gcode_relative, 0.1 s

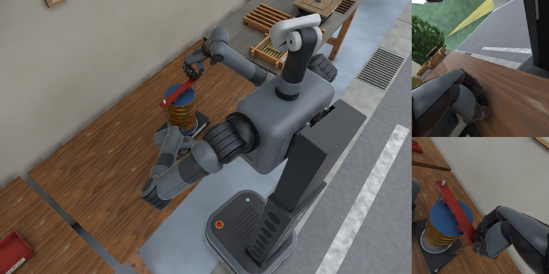R 539 -46 329, 0 -1 -100, 81 59 -1, 20, tips 16 28 123, 25 63 125, 6 65 125, -14 58 121. L 385 120 17, 0 -1 -100, 17 98 -1, 25, tips 17 -25 124, 25 -65 125, 6 -67 125, -14 -66 121. Base. Camera -255 582 1274, 43 -38 -82, -66 -75 0

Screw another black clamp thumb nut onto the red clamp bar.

T1 G91 G1 X0.0 Y0.0 Z0.0 A0.0 B0.0 C0.0 S5.2
T2 G91 G1 X0.0 Y0.0 Z0.0 A0.0 B0.0 C0.0 S7.7
T2 M100 (thumb) 0.0 1.7 0.1
T2 M100 (middle) 0.0 1.5 0.1
T2 M100 (ring) 0.2 2.0 0.0
